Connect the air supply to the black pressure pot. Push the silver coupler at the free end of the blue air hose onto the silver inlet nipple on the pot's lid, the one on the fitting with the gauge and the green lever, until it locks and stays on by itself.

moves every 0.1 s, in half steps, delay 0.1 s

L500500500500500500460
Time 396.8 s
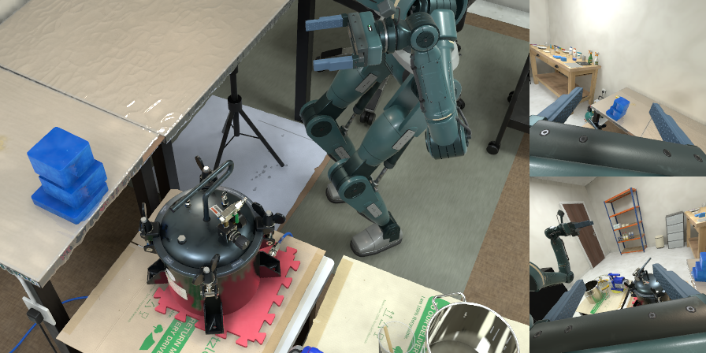C550 R493734616500508400400509501110e516791708 L519708505401507492491498600110e599774504

L498510499501498498460
L494526498502496494460
L487554498506494489460
L478582496510490483464
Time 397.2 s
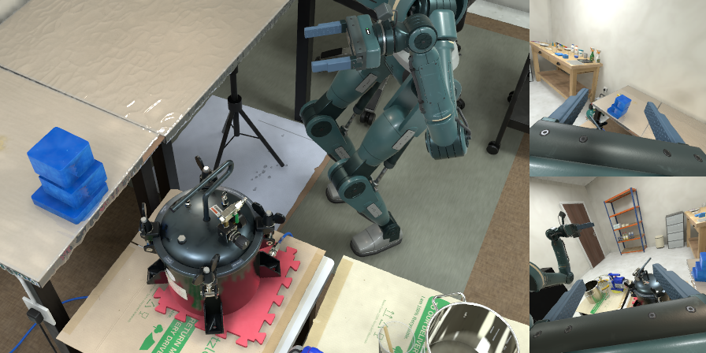C550 R493734616500508400400509501110e516791708 L518712505401510490489497599088e599775504

L475600496511488478500
L477608498511486476500
L480610500512484477500
L482608501512484477500
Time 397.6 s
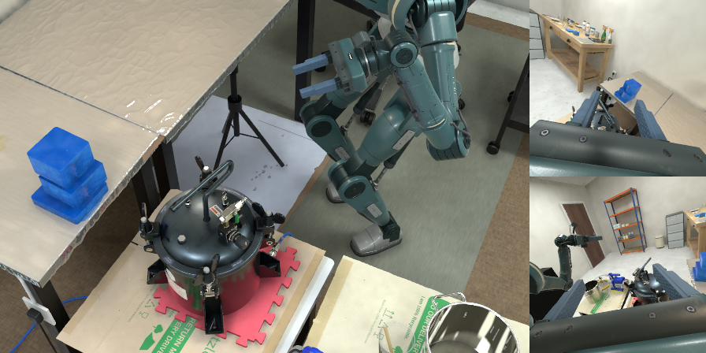C550 R493734616500508400400509501110e516791708 L513734504406528482478491597056e602782510

L482608504512484477500
L484608505512482477500
L485608506510482477500
L488610509510482477500
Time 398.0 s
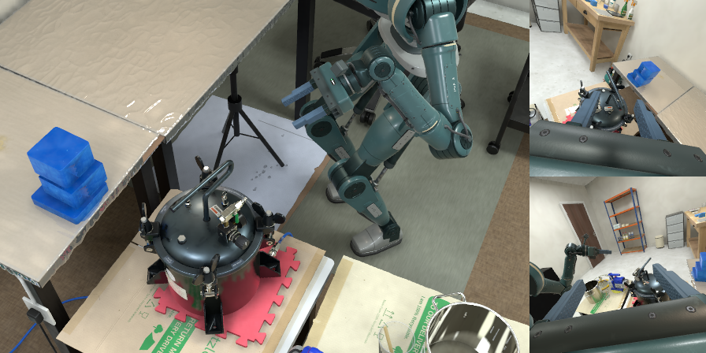C550 R493734616500508400400509501110e516791708 L509758505415545473464487592056e606788515

L490608510511482478500
L492606511510482480500
L493608512510482480500
L495608514510482483500
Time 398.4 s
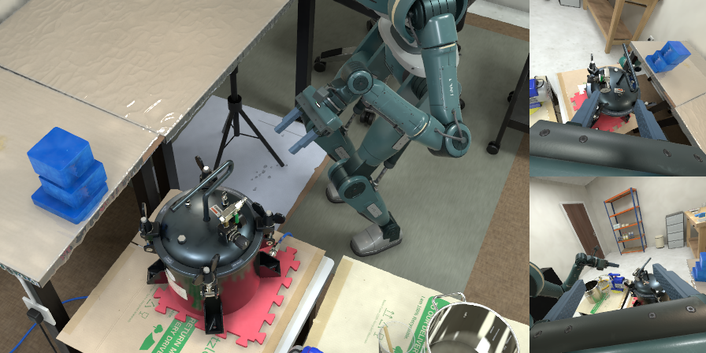C550 R493734616500508400400509501110e516791708 L507783508428561466450488585056e607793521

L495604516509484484500e498522529
L494596518508486483500e508478473
L495590516508486486500e508418409
L500582513507486488500e494392391
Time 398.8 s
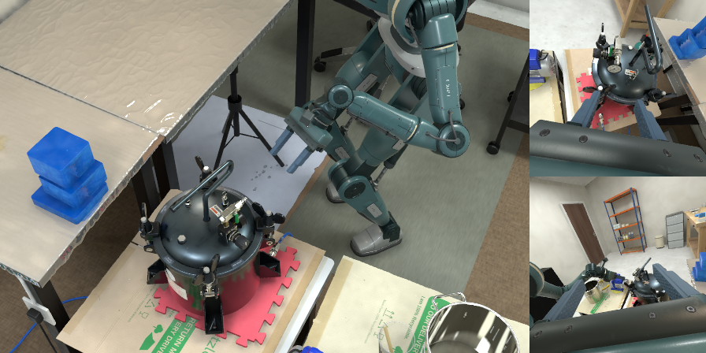C550 R493734616500508400400509501110e516791708 L505805512441571462438490578056e607795523

L504578511507488488500e471400411
L504572511506488489500e455418436
L507570510506488492500e451436456
L507568510506488492500e450456473
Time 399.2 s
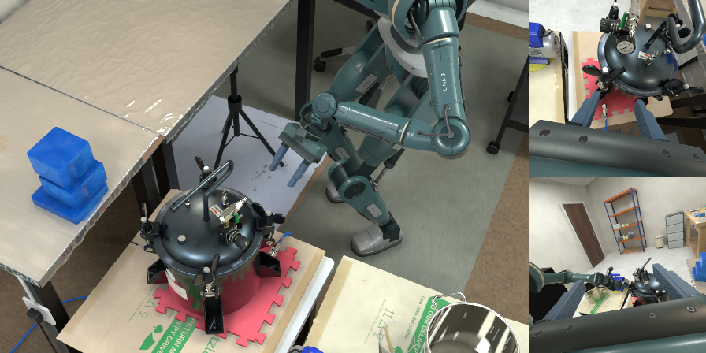C550 R493734616500508400400509501110e516791708 L506823515451577459429492570056e599771502

L506572512506488489500e445474486
L505584516506488489500e441488496
L506596519506488489500e441504506
L506600519506488489500e441518516
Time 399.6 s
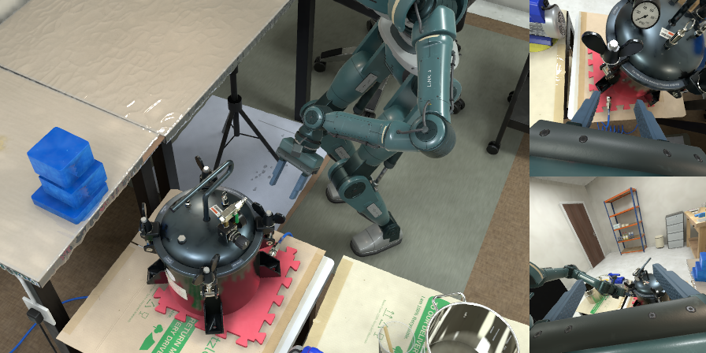C550 R493734616500508400400509501110e516791708 L506839517459581458423494564056e589768501

L506604522504486491500e445530524
L506604519503486492500e450538533
L504604518505488494500e457542538
L504604515505488494500e460544543
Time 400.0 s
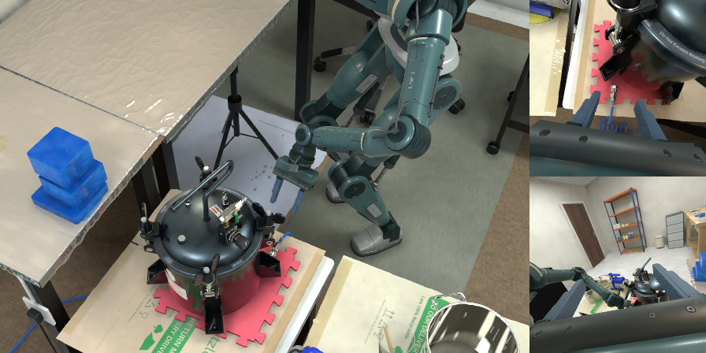C550 R493734616500508400400509501110e516791708 L507862521469585457417498555056e577774506

L505604514504490495500e462546547
L502594507502492497500e467540548
L502580501e475536544
L498552499501498498500e483524532
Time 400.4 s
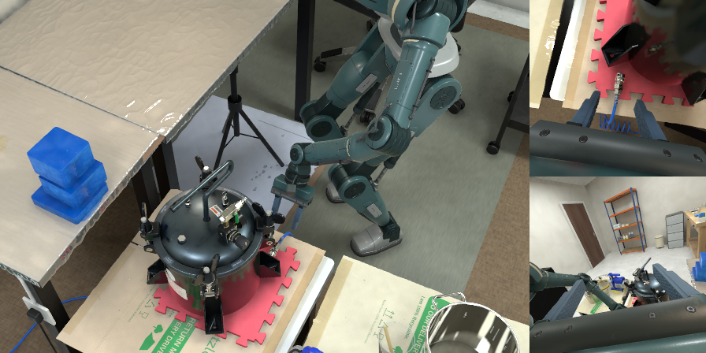C550 R493734616500508400400509501110e516791708 L508883523475586456413499549056e569784516

L498532499e490516520
L498514499500500500500e496506509
hold
hold
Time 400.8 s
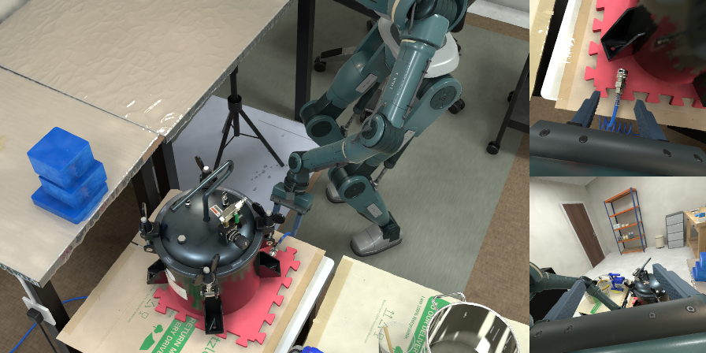C550 R493734616500508400400509501110e516791708 L508890523476587456413500549056e566787521

hold
L496510492500498500484
L489522484
L483534480500496500500
L480540477e470518540
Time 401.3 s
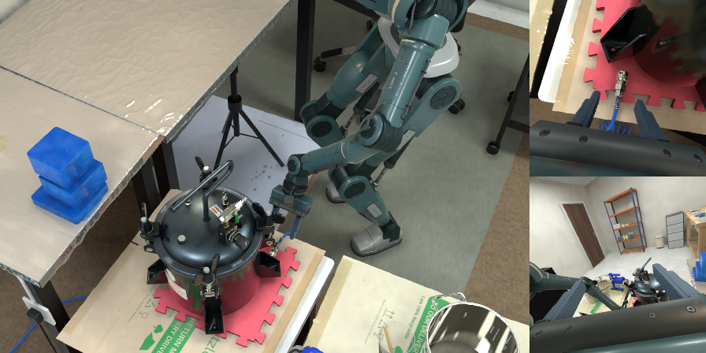C550 R493734616500508400400509501110e516791708 L506893521476587456412500547056e564790525

L484540478e467514540
L487534480e470510540
L492524487e478508533
L494514491e486506522
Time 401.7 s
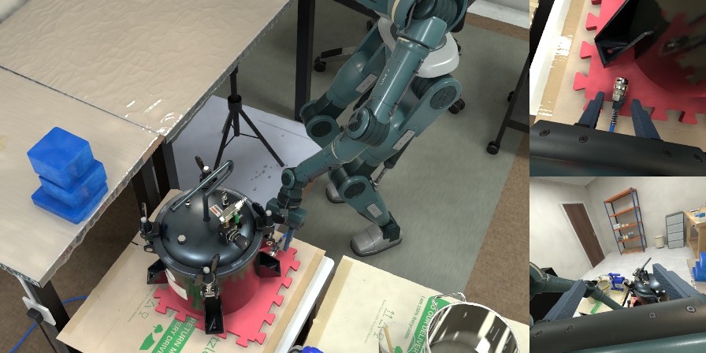C550 R493734616500508400400509501110e516791708 L503902516477587456411500546040e558792534

Le493504510
L498502499
hold
L500500500498500499460
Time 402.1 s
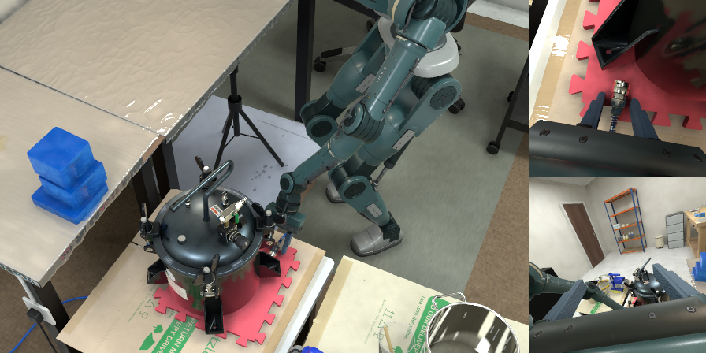C550 R493734616500508400400509501110e516791708 L502903515477587456411500547040e557792535

hold
hold
hold
hold
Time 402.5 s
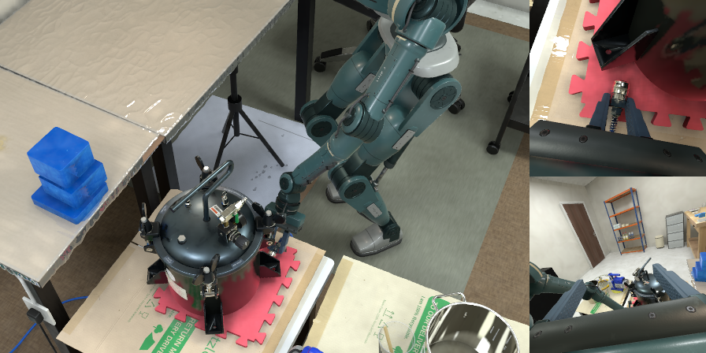C550 R493734616500508400400509501110e516791708 L502903515477586455412501547022e556793536

hold
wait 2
L505486506
L509468512
L509442512502502501500
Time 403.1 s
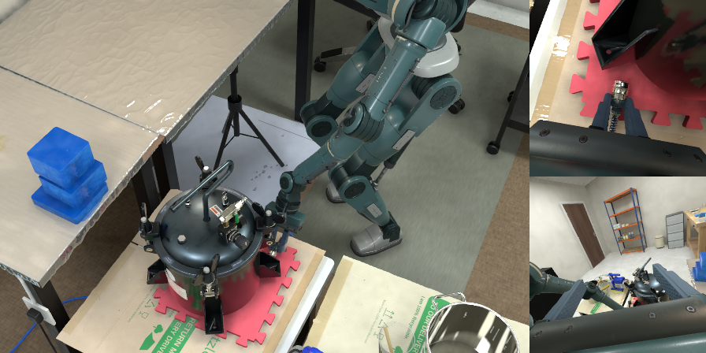C550 R493734616500508400400509501110e516791708 L503902516477586455412501547021e557792534

L510420513503504500500
L508404509503506500500
L506398505503508500500
L502396501504508501500e522434437
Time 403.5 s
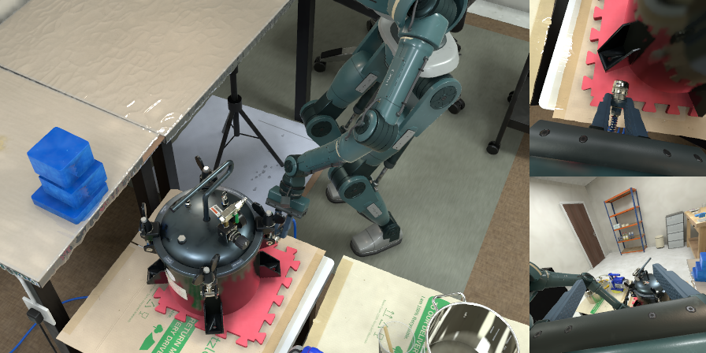C550 R493734616500507400400509501110e516791708 L505885519475587457413499549021e562781517

L500394500504510501500e522432444
L500394500504510501500e529436452
L497396500504510501500e531440458
L494398498504512501500e529442464
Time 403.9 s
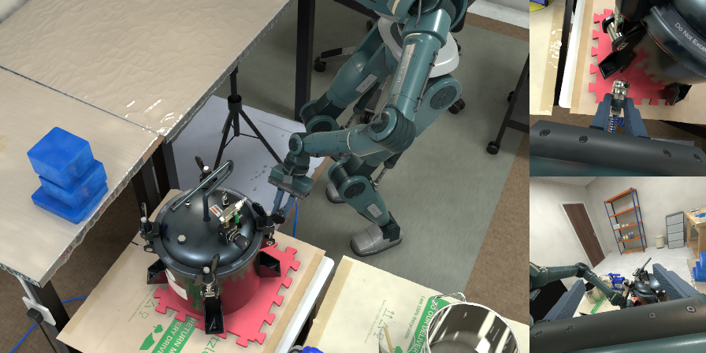C550 R493734616500507400400509501110e516791708 L505859519471588462417497556021e570764502

L494396495504512501500
L490398490504510501500
L488398483503510500500
L482404474503510500500
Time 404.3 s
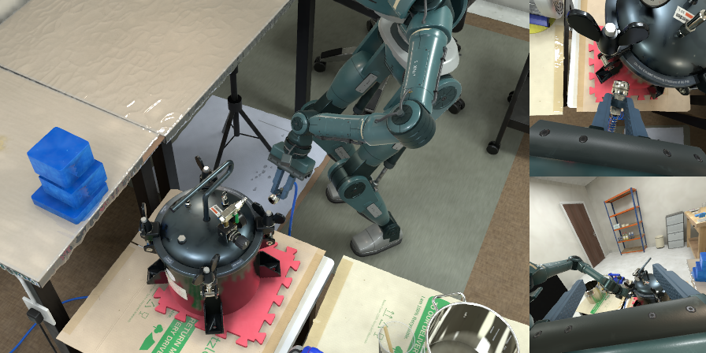C550 R493734616500507400400509501110e515791708 L503839518468589467422494562021e576754497

L476408465503508500500
L470428457503506500500e514462491
L465452454502504501500
L469474462
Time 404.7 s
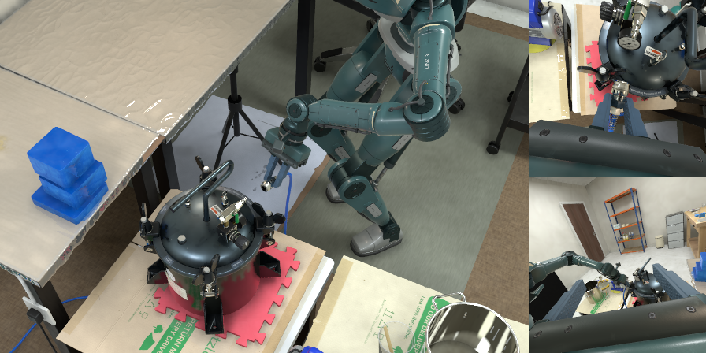C550 R493734616500508400400509501110e516791708 L498819510466590472426493567021e581745495

L479490474
L490496487
hold
L500500500
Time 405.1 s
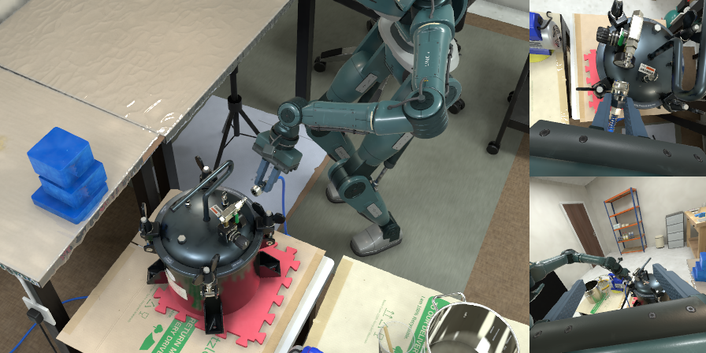C550 R493734616500508400400509501110e516791708 L494816504465590472427493568021e580744495

hold
hold
L500500500500502500500
hold
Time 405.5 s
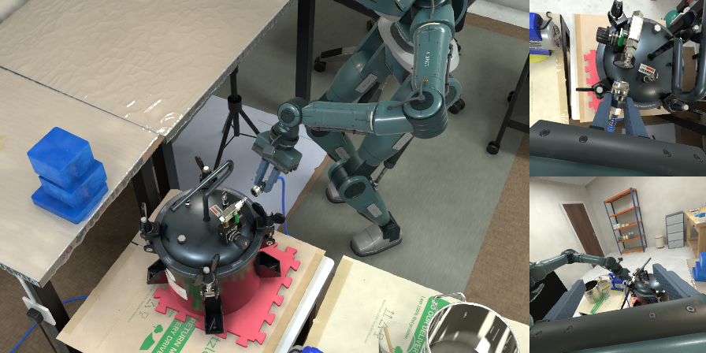C550 R493734616500508400400509501110e516791708 L493816504465589472427493567021e580744495

hold
hold
hold
hold
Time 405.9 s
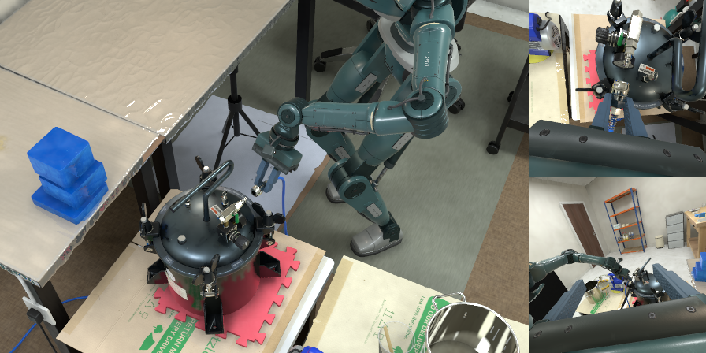C550 R493734616500508400400509501110e516791708 L493816504465589472427493568021e580744495

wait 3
L497498498505500496500
L494496495509500492500
L489494492514500485500
L487492490518502483500
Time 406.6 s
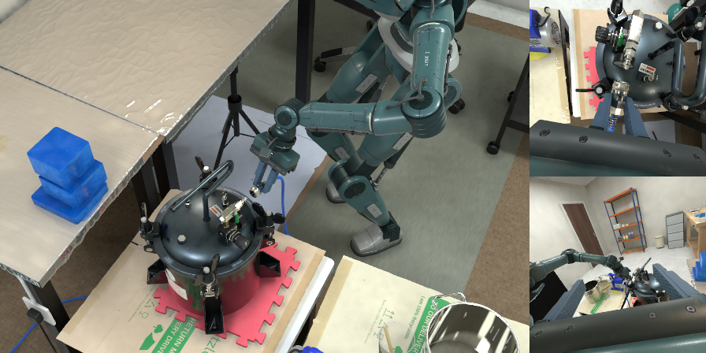C550 R493734616500508400400509501110e516791708 L493816503469592476427493568021e579744495

L489492492514502488500
L494494495510500493500
L497496498505500496500
L498498499
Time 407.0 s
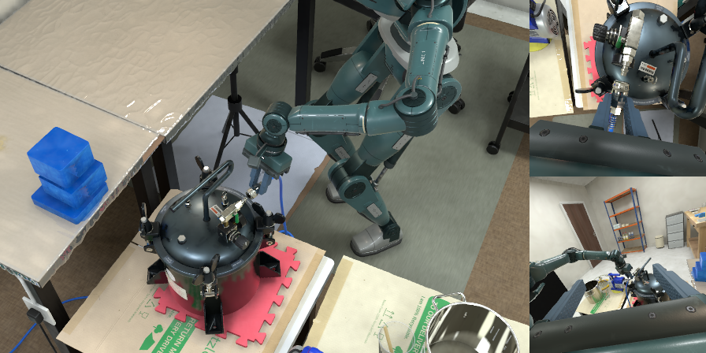C550 R493734616500508400400509501110e516791708 L491815502477596486427492567021e575743496

hold
hold
hold
hold
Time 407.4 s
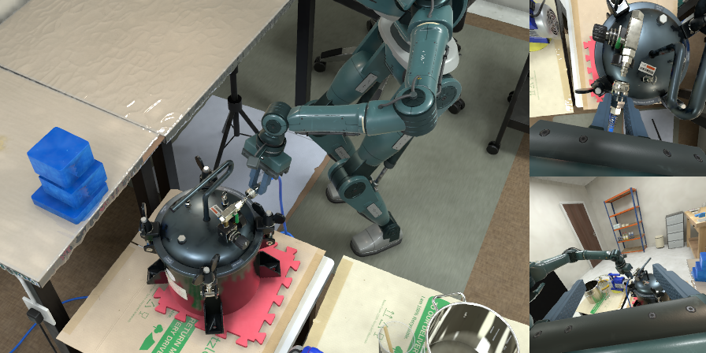C550 R493734616500508400400509501110e516791708 L490815502477596486427492568021e575743496

hold
hold
L500502497504502495500
L496506495506504492500
L495504494
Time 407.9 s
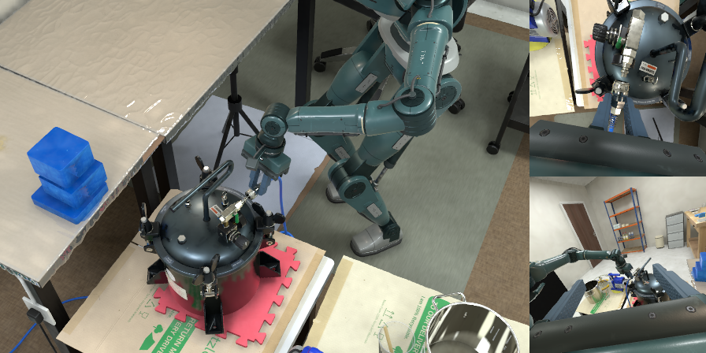C550 R493734616500508400400509501110e516791708 L490815501480597489427493569021e573743496

L493500492
L491498488
L488498486
L487498488
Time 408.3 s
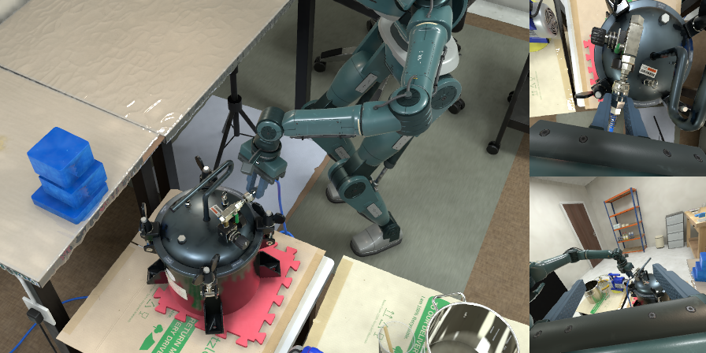C550 R493734616500508400400509501110e516791708 L489815499481597489428493569021e572744496

L487498488
L490500487
L491500488
hold
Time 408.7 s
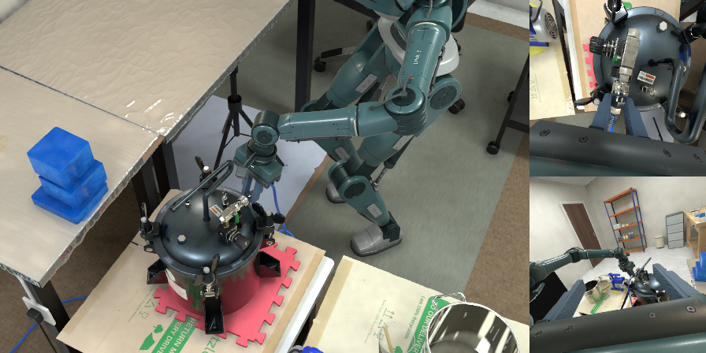C550 R493734616500508400400509501110e516791708 L486816497481598490428493569021e570744497

hold
hold
L495496494502500501500
L494494495504500498500
L494492495502500497500
